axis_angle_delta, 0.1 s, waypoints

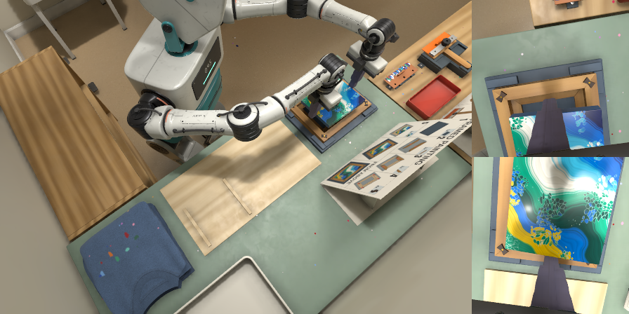R 514 76 101, 0 0 -100, 85 -52 0, 0. L 620 255 101, 0 1 -100, 86 -52 0, 0. Base. Camera 497 -515 1027, -19 33 -93, 92 38 -5

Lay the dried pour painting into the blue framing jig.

right position: -0.1 0.1 0.0; rotation: 0.84 -0.49 -0.24 0.4
left position: 0.0 -0.3 0.2; rotation: -0.06 0.24 -0.97 0.5
base: 0.1 0.0 1.0
